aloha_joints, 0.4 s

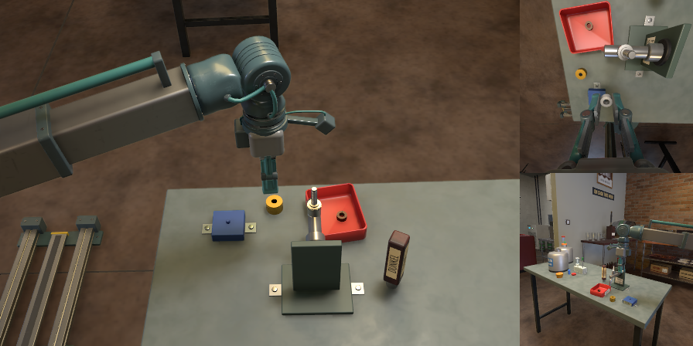R joints -46 97 171 172 0 -97 -166, 602 575 171, 0 0 -100, 53 -85 0, 18. Torso joints 595. Base. Camera 973 -19 919, -38 58 -72, 87 49 -7
[-0.805, 1.688, 0.171, 0.172, 0.004, -1.687, -2.894, 0.19, 0.595, 0.000, 0.000, 0.000]

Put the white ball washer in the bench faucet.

[-0.751, 1.724, 0.203, 0.204, 0.002, -1.723, -2.948, 0.00, 0.595, 0.000, 0.000, 0.000]
